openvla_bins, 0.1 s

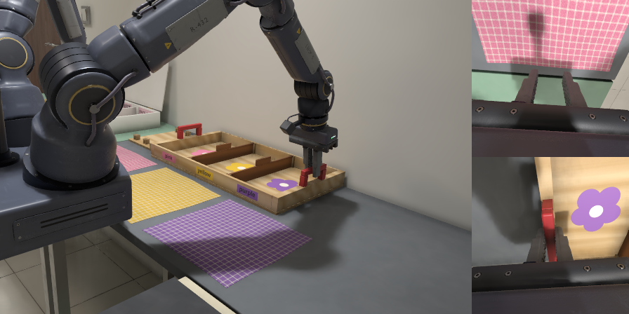R 192 34 997, 7 90 44, -70 -27 66, 13. L -481 -86 1233, -13 92 38, -71 18 -68, 36. Base. Camera 1192, 6 -95 -31

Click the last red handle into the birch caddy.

127 131 129 128 128 128 0 128 128 128 128 128 128 83 128 128 128
